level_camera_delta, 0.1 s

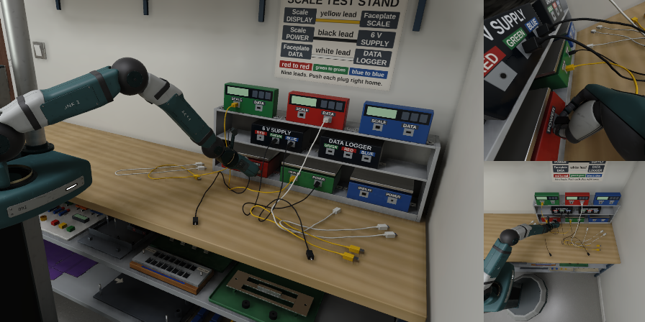R 70 525 1240, 22 44 87, 81 42 -41, 7, tips 14 33 124, 15 64 125, 7 45 63. Base. Camera 584, 2 37 93, 100 -5 0

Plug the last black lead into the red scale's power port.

R499498496500500500507t500492500i500506500m500500502
